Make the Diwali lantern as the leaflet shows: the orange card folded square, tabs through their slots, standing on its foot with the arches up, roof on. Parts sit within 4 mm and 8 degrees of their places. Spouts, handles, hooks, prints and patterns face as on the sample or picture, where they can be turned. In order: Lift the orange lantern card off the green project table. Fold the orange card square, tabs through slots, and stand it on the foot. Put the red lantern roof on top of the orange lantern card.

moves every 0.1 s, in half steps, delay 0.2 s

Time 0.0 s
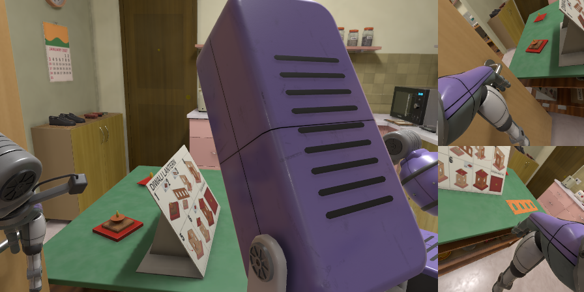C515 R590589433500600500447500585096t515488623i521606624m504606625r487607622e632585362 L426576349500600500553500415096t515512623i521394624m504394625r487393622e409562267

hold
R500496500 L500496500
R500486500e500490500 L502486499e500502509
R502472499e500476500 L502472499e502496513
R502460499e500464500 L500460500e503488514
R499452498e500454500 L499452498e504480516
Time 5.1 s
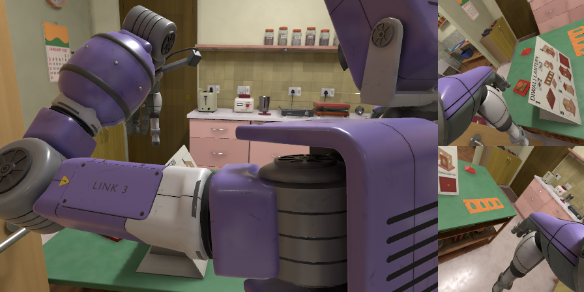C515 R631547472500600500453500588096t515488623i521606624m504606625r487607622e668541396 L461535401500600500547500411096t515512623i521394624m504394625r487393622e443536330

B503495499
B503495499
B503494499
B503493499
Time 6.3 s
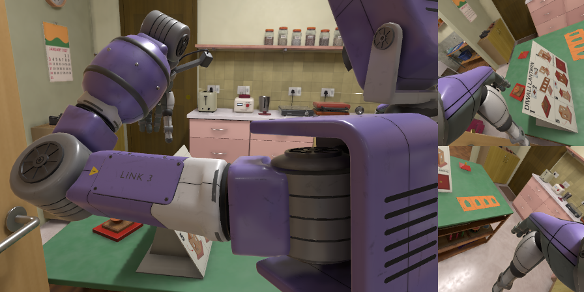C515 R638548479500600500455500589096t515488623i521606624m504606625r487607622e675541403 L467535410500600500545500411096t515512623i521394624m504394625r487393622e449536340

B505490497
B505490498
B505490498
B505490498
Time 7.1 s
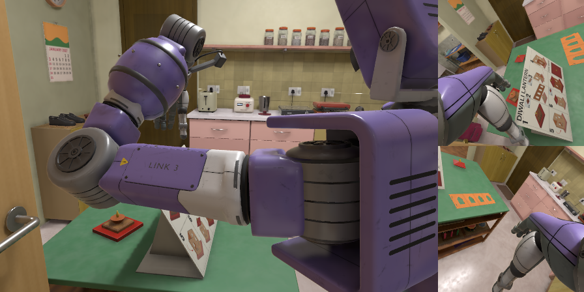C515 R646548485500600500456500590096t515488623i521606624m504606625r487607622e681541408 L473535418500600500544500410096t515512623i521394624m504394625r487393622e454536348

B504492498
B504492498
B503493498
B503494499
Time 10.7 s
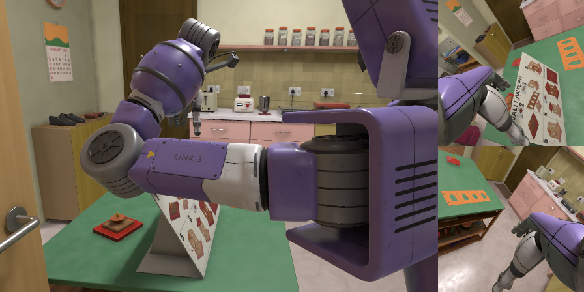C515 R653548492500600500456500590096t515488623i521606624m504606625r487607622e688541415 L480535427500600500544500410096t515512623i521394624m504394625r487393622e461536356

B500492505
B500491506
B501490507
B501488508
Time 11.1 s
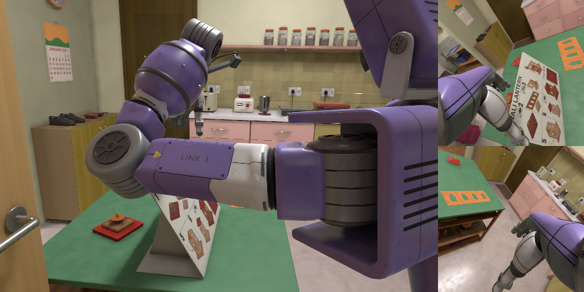C515 R653548495500600500455500589096t515488623i521606624m504606625r487607622e689541417 L482535427500600500545500411096t515512623i521394624m504394625r487393622e463536356

B501487508
B501487509
B501486509
B500485510
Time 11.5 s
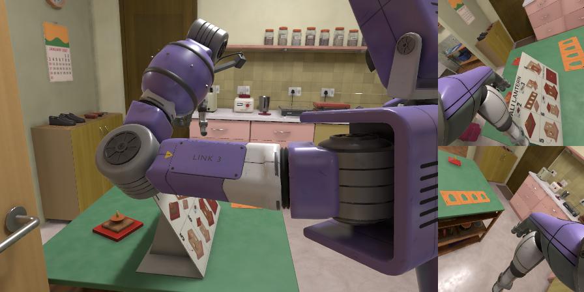C515 R654548499500600500453500588096t515488623i521606624m504606625r487607622e692541422 L484535427500600500547500412096t515512623i521394624m504394625r487393622e467536356

B501483511
B501482512
B501481513
B501480513
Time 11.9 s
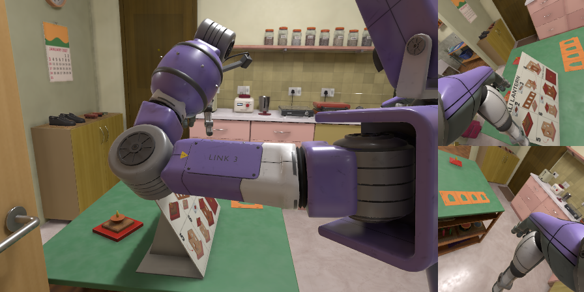C515 R655547504500600500451500587096t515488623i521606624m504606625r487607622e694541428 L487535427500600500549500413096t515512623i521394624m504394625r487393622e471536355

B501480513
B501479514
B502477515
B502476516
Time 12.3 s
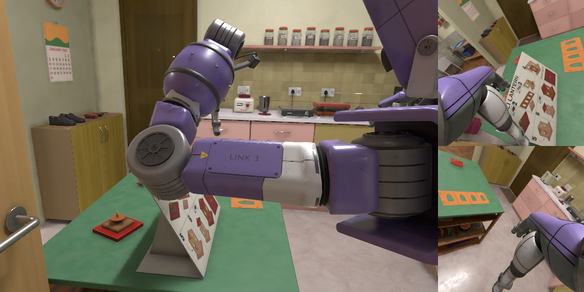C515 R656548510500600500447500585096t515488623i521606624m504606625r487607622e698541436 L491535427500600500553500415096t515512623i521394624m504394625r487393622e478536355

B502475516
B501475517
B502474517
B502473518
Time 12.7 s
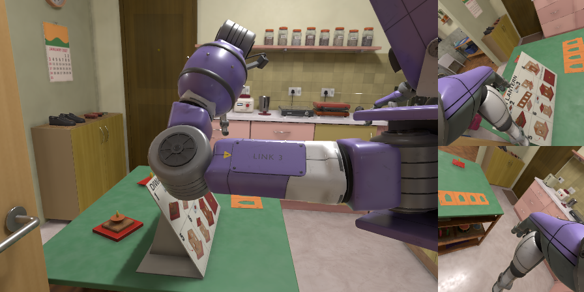C515 R656548518500600500443500582096t515488623i521606624m504606625r487607622e702541446 L495535428500600500556500417096t515512623i521394624m504394625r487393622e486536355

B502472518
B502471519
B502470520
B502470520
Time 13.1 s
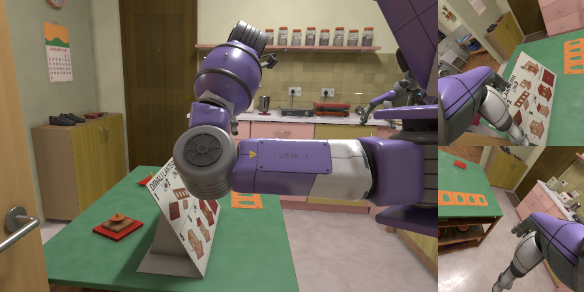C515 R657547529500600500439500579096t515488623i521606624m504606625r487607622e707541460 L501535429500600500561500421096t515512623i521394624m504394625r487393622e497536356

B502469521
B502468521
B502467522
B502467522
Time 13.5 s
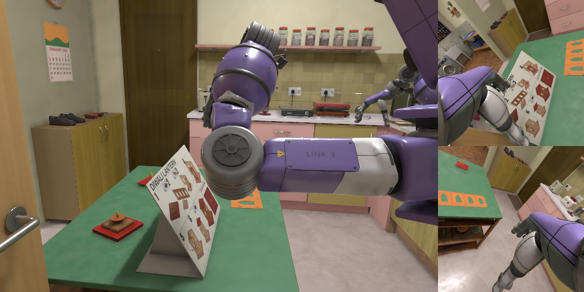C515 R656547538500600500435500576096t515488623i521606624m504606625r487607622e710541470 L506535430500600500565500424096t515512623i521394624m504394625r487393622e504536357

B503466523
B503466523
B503465523
B502463524
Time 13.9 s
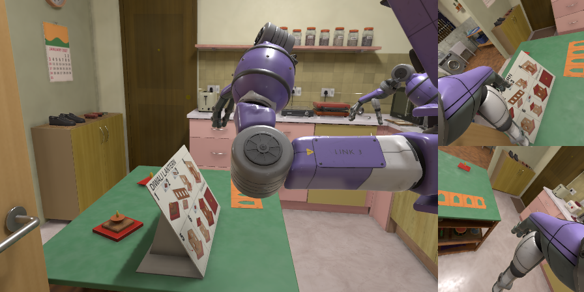C515 R655547549500600500430500571096t515488623i521606624m504606625r487607622e713541485 L513535431500600500570500429096t515512623i521394624m504394625r487393622e515536358

B502462524
B502462525
B503463525
B503462526
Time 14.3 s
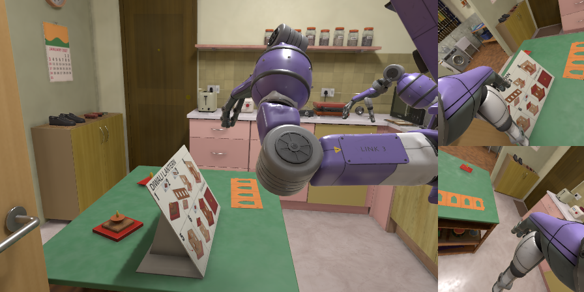C515 R654548563500600500425500566096t515488623i521606624m504606625r487607622e716541505 L521535434500600500575500434096t515512623i521394624m504394625r487393622e530536362

B503462525
B503461526
B503460526
B503459527
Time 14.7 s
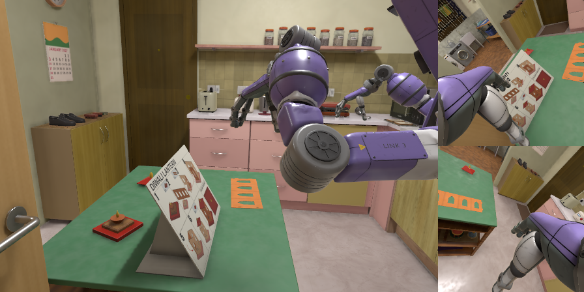C515 R651548573500600500421500561096t515488623i521606624m504606625r487607622e717541518 L526535437500600500579500439096t515512623i521394624m504394625r487393622e539536365

B503458527
B503459527
B503458528
B503459528
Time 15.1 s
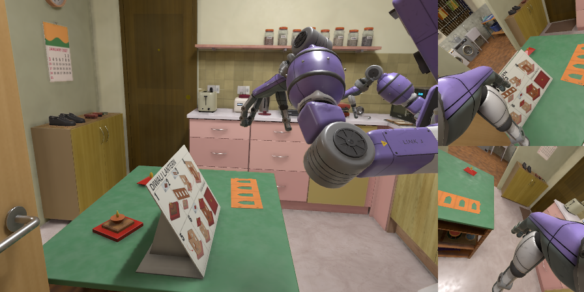C515 R647548586500600500416500554096t515488623i521606624m504606625r487607622e717541536 L533535441500600500584500446096t515512623i521394624m504394625r487393622e551536370

B503458528
B503458528
B504456529
B504457528
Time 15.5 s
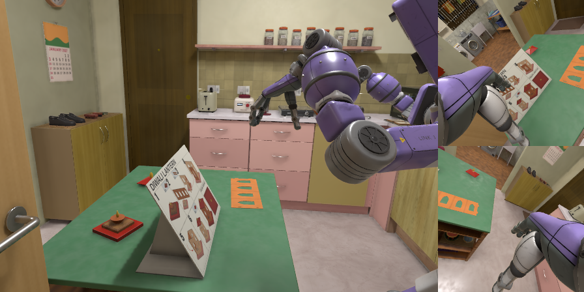C515 R641547601500600500411500546096t515488623i521606624m504606625r487607622e715541560 L541535445500600500589500453096t515512623i521394624m504394625r487393622e567536377

B503457528
B503457529
B503456529
B504456529
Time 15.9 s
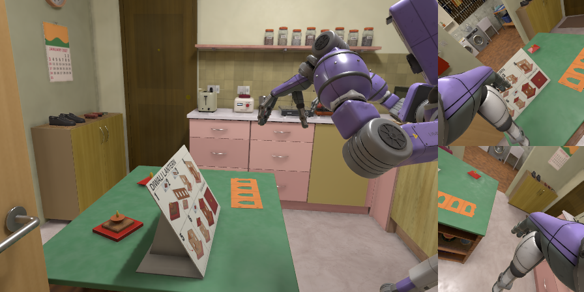C515 R635548612500600500408500540096t515488623i521606624m504606625r487607622e712541574 L546535450500600500592500460096t515512623i521394624m504394625r487393622e576536383

B503457528
B503456529
B503456529
B504456530
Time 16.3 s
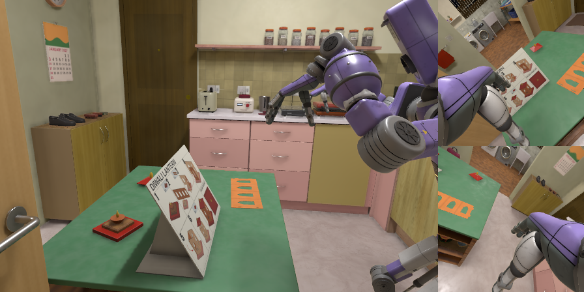C515 R627548625500600500405500532096t515488623i521606624m504606625r487607622e708541593 L553535456500600500595500468096t515512623i521394624m504394625r487393622e588536392

B504457529
B504455529
B503455529
B503456529
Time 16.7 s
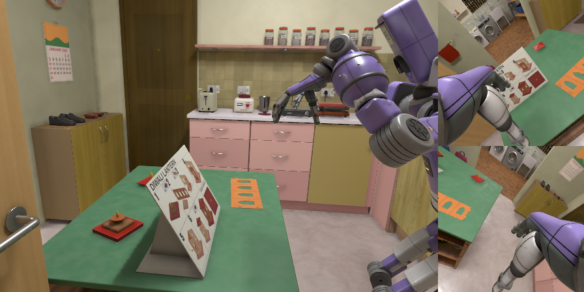C515 R617547638500600500403500523096t515488623i521606624m504606625r487607622e699541616 L559535463500600500597500477096t515512623i521394624m504394625r487393622e601536403

B503457529
B503456529
B503456529
B504456529
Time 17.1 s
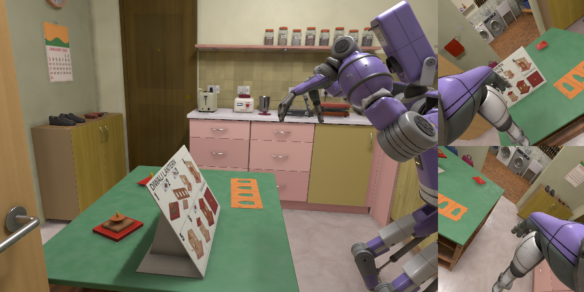C515 R609547648500600500401500516096t515488623i521606624m504606625r487607622e694541630 L564535469500600500599500484096t515512623i521394624m504394625r487393622e609536411

B504457529
B503458528
B503458528
B503457528
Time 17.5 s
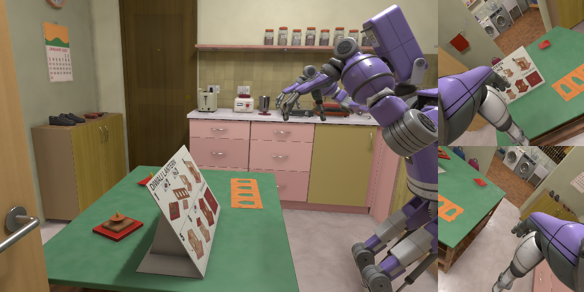C515 R599548658500600500400500508096t515488623i521606624m504606625r487607622e684541647 L568535476500600500600500492096t515512623i521394624m504394625r487393622e618536422

B503457528
B503459527
B503459528
B503460527
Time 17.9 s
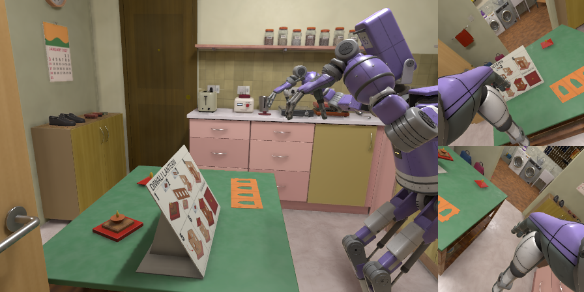C515 R588548667500600500400500500096t515488623i521606624m504606625r487607622e674541663 L572535483500600500600500500096t515512623i521394624m504394625r487393622e626536433

B503460527
B503459526
B503460526
B503461526
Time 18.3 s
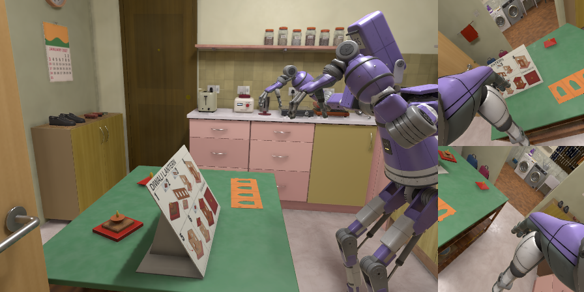C515 R576548676500600500400500491096t515488623i521606624m504606625r487607622e660541681 L576535491500600500600500509096t515512623i521394624m504394625r487393622e635536448

B503462526
B503463524
B503463525
B503463524
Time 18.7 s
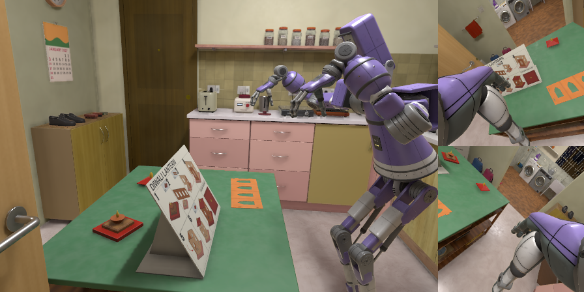C515 R564547682500600500401500484096t515488623i521606624m504606625r487607622e648541694 L578535498500600500599500516096t515512623i521394624m504394625r487393622e640536459

B502464524
B502465523
B502466523
B503466523
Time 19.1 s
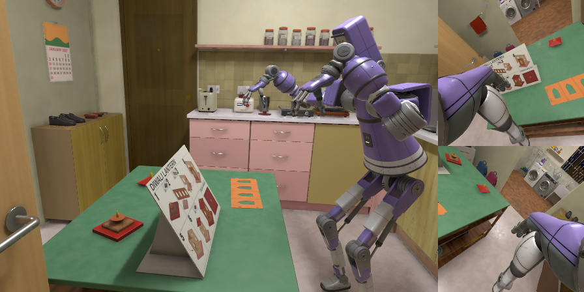C515 R555548687500600500403500478096t515488623i521606624m504606625r487607622e639541702 L580535504500600500598500522096t515512623i521394624m504394625r487393622e643536468

B503467522
B502467521
B502468521
B502470520
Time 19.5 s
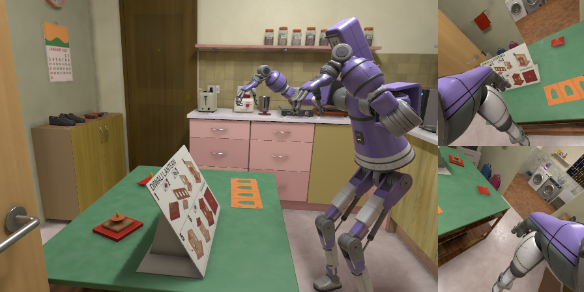C515 R543548692500600500404500471096t515488623i521606624m504606625r487607622e625541714 L581535511500600500596500529096t515512623i521394624m504394625r487393622e648536481

B502470520
B502471519
B502471519
B502473518
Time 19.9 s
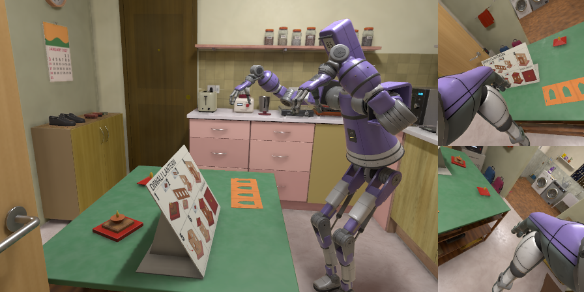C515 R535547694500600500406500466096t515488623i521606624m504606625r487607622e617541720 L582535516500600500594500534096t515512623i521394624m504394625r487393622e650536488

B502474517
B502474517
B501475517
B501476516
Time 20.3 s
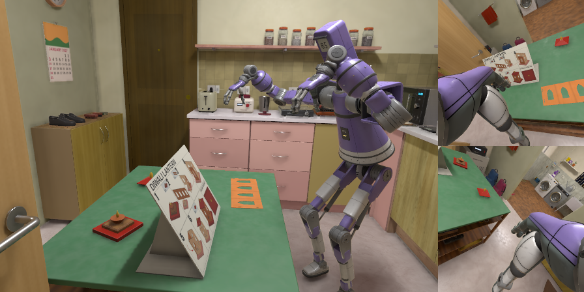C515 R526548697500600500408500461096t515488623i521606624m504606625r487607622e606541727 L583535521500600500592500539096t515512623i521394624m504394625r487393622e652536497

B501477515
B502477515
B502479514
B501480513
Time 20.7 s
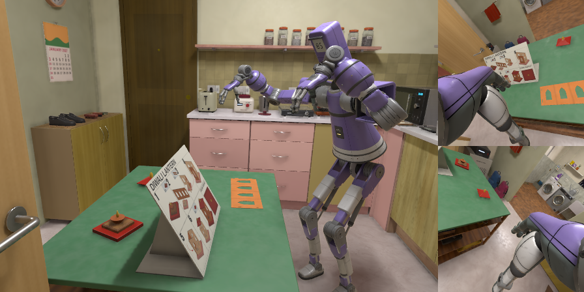C515 R518547699500600500410500457096t515488623i521606624m504606625r487607622e597541733 L583535526500600500590500543096t515512623i521394624m504394625r487393622e653536505

B501481512
B501482512
B501483511
B501484511
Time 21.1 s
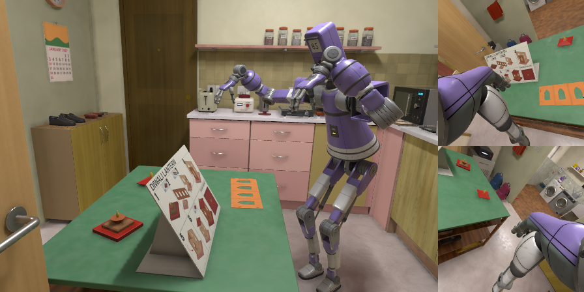C515 R512547700500600500411500454096t515488623i521606624m504606625r487607622e589541737 L583535530500600500589500546096t515512623i521394624m504394625r487393622e654536512

B501485510
B501486510
B501487509
B501488508
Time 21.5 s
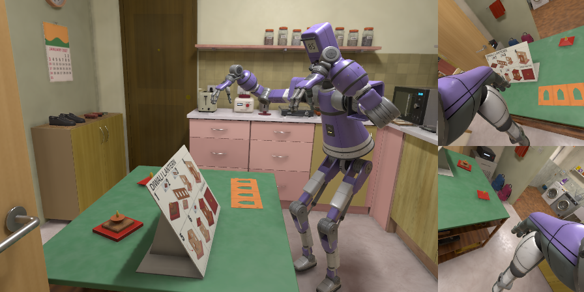C515 R506548701500600500413500451096t515488623i521606624m504606625r487607622e582541740 L583535533500600500587500549096t515512623i521394624m504394625r487393622e654536517

B500489507
B500490506
B500491506
B501492505
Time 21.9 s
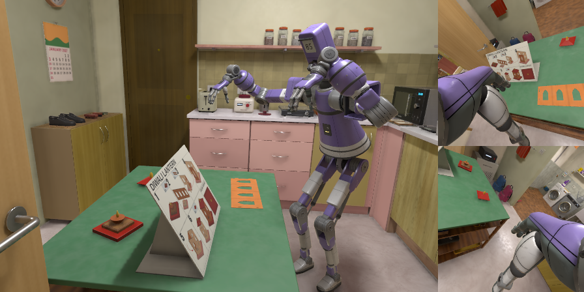C515 R502548702500600500414500449096t515488623i521606624m504606625r487607622e576541743 L583535535500600500586500551096t515512623i521394624m504394625r487393622e654536522

B501494504
B501495503
B500496503
B500497502
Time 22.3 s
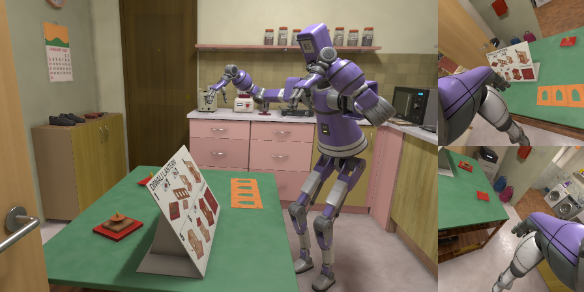C515 R500548702500600500415500448096t515488623i521606624m504606625r487607622e573541744 L582535536500600500585500552096t515512623i521394624m504394625r487393622e654536524

B500497502
hold
hold
hold
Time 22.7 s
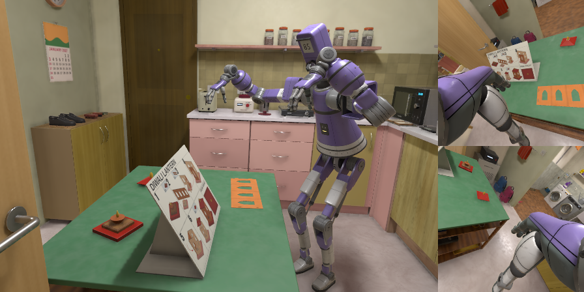C515 R499548702500600500415500447096t515488623i521606624m504606625r487607622e572541745 L582535537500600500585500553096t515512623i521394624m504394625r487393622e654536525

hold
hold
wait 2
Li499500500m500510500r500504501
Li497500500m500534493r500524499
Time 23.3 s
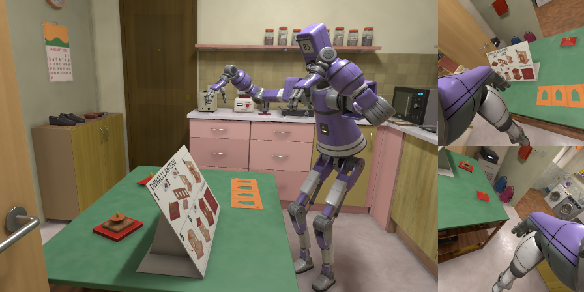C515 R499548702500600500415500447096t515488623i521606624m504606625r487607622e572541745 L582535537500600500585500553096t515512623i521394624m504394625r487393622e654536525

Li495500500m501555471r501557481
Li495500500m502548457r502559455
Lm502526462r503537450
hold
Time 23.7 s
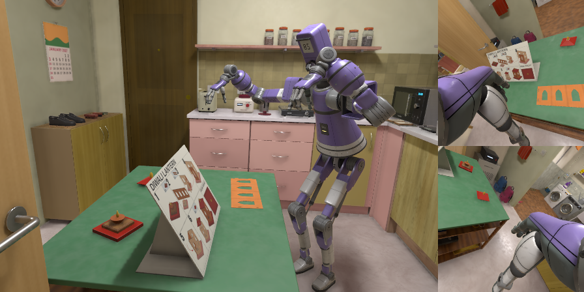C515 R499548702500600500415500447096t515488623i521606624m504606625r487607622e572541745 L582535537500600500585500553079t515512623i517395624m505442607r488438612e654536525

Lm500502493r501501489
Lm500500495r500500495
Lr500499496
hold
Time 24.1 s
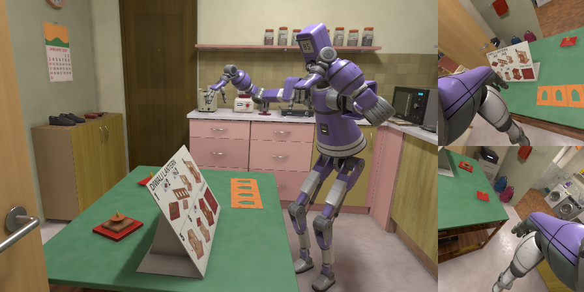C515 R499548702500600500415500447096t515488623i521606624m504606625r487607622e572541745 L582535537500600500585500553072t515512623i515395624m506457578r490461570e654536525

hold
R504504494496504497500t500505501i500495501m500495500r500495500 L495508503500502500500t500495502i500511502
R506510486492508493500t500510501i500490501m500489500r500489500 L490518507500504500500t500490501i500516500e506500499
R510522472486514485500t500511501i500488501m500488500r500488500 L480534514500508500500t500489501i500516496e516494496
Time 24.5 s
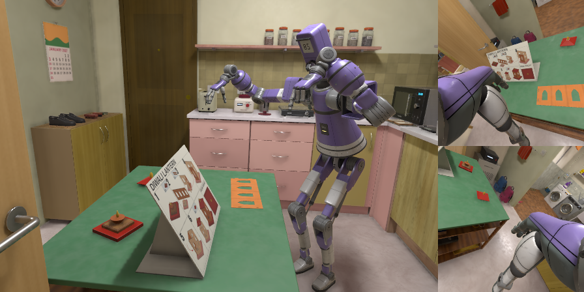C515 R499548702500600500415500447096t515488623i521605624m504606625r487606622e572541745 L582535537500600500585500553072t515512623i515395624m506456575r490460566e654536525

R513530460477520478500t500513500i500488500m500488500r500488500 L472548519500512500500t500489500i500512489e516496496
R517536444474524471500t500512500i500489500m500488500r500488500 L462566526500516500500t500490495i501511484e506516499
R516536435469528466500t500512500i500489500m500488500r500488500 L457578531500520500500t500489489i501509488
R513534428469528462500t500511500i500489500m500488500r500489500 L456584532501520502500t500488483i500503493
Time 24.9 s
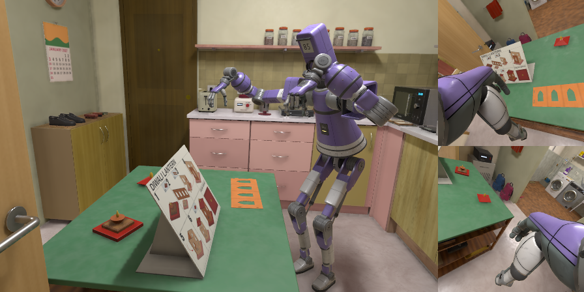C515 R502552695512598487410505457072t515503624i521590626m504591625r488591622e572543744 L578543540500600500588500547047t515498624i515417617m506456575r490460566e656535525

R509536426469528457500t500509500i500497500m500499500r500495500e487480493 L456586532501520502500t500490487i500502499
R505528426472526458500t500499500i500499500m500499500e471510474 L459584530499518503500t499497498i500503499m500500499
R501526423474524457500t500501500i500498500m500497500r500498500 L461584529498518501500t499502500i500501500m500500499
R498522418475522456500t501510499i500492499m500494499 L461584529500518500500t500500499i500501499
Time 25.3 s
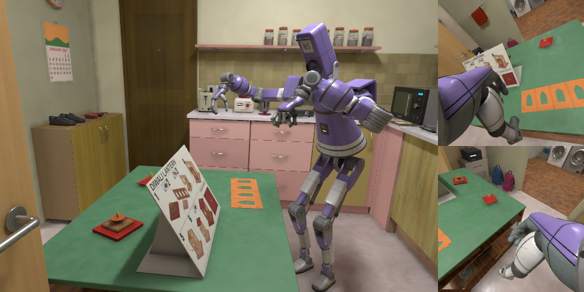C515 R505559679533587463407524473050t515516624i521580626m504581625r488580622e571540743 L569560547500600500594500534029t516484608i516423608m506456574r490460566e654543526

R495520415478522453500t500501500i500498500m500499500 L463586528500516500500t501494497i501505499m500500499r500500498
R493516412480522452500t500499500m500499500 L464590527500516500500t501498497i500499500m500500501r499500500
R489514409482522451500t499496500 L464590527500516500500t500499500i500501500m500500501
R487510408483522450500 L464592527501516502500t500501499i499497501r500500501
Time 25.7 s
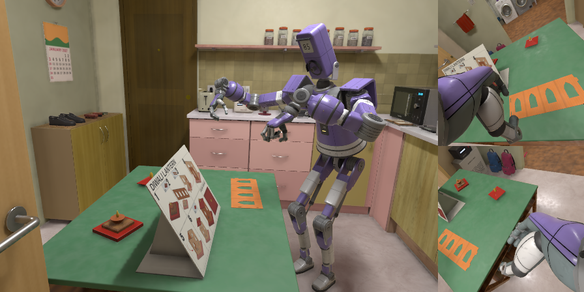C515 R506563661551565444415550481043t515519624i521576625m504578625r488578622e561550732 L561578553500600499598500522025t516482608i517427607m506456573r490460565e650552528

R484508407485522449500 L467594528501516502500
R482504408487522448500 L468592525500516500500
R480502404489522447500 L468594525500516500500
R478498404491522448500 L468592525500514500500
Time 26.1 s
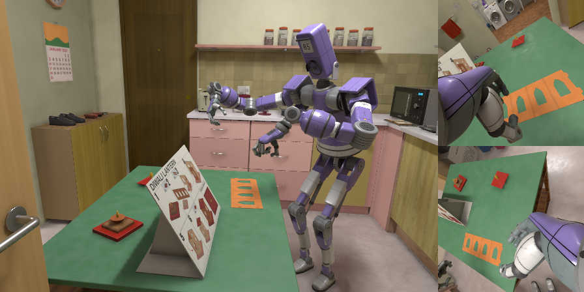C515 R503563642560537429436575486046t515516624i521577626m504577625r488578622e553556715 L554597558500600500599500510027t516482606i516425608m506456574r490460566e647561533

R479496405495522451500 L472590524501514502500
R480494413497520454500 L475580522499512503500
R481492424497518459500 L480568517498510501500
R485494445498514470500 L486548512500506500500
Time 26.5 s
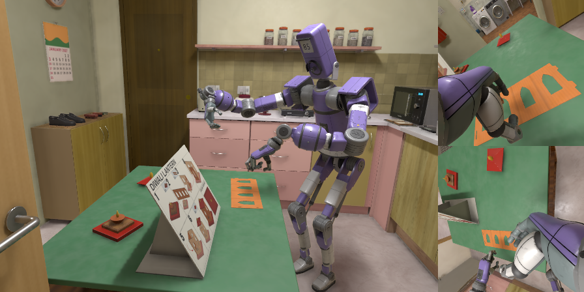C515 R499562622557512419465593489046t515516624i521577626m504577625r488578622e547556696 L547616563501600500600499500027t516482606i516424608m506456574r490460566e643569539

R491496464500510482500 L491530509500504500500
R495498482500506491500 L496514505
hold
hold
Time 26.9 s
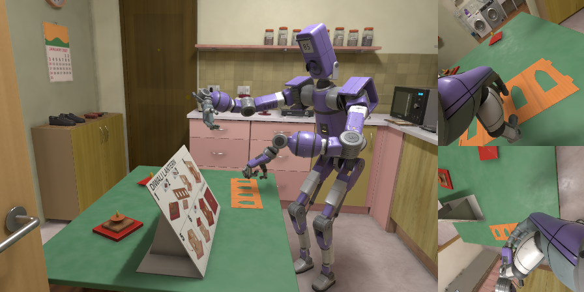C515 R496560611551500414484598490046t515516624i521577626m504577625r488578622e544552684 L544625566501600500600499495027t516482606i516424608m506456574r490460566e640574543

hold
L502512499
L504524500
L508542498
L508548498e507512505
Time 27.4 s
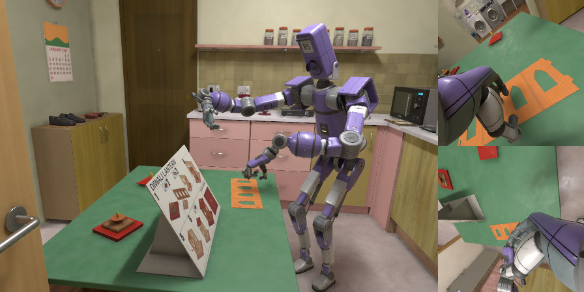C515 R496560611550500414484598490046t515516624i521577626m504577625r488578622e544552683 L544626566500600500600500496027t516482606i516424608m506456574r490460566e640574543

L506544499
L502530499
L500520500
L500512500
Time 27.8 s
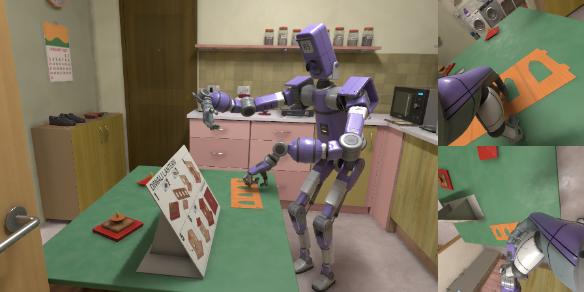C515 R496560611550500414484598490046t515516624i521577626m504577625r488578622e544552683 L546634565500600500600500496027t516482606i516424608m506456574r490460566e641577544

hold
hold
Lt501495500i501505500
hold
L500504500
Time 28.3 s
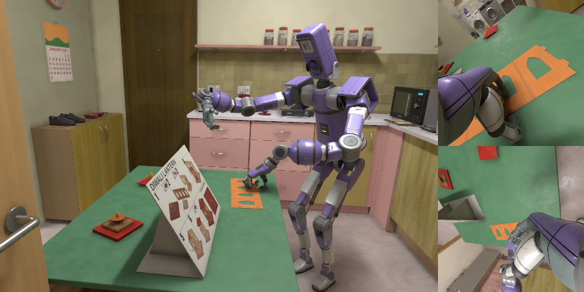C515 R496560611550500414484598490046t515516624i521577626m504577625r488578622e544552683 L546637565500600500600500496027t516482606i516425607m506456574r490460566e641578545

Lt500498500i500505500
Li500504501
Li500504501
Lt500497500i500504501
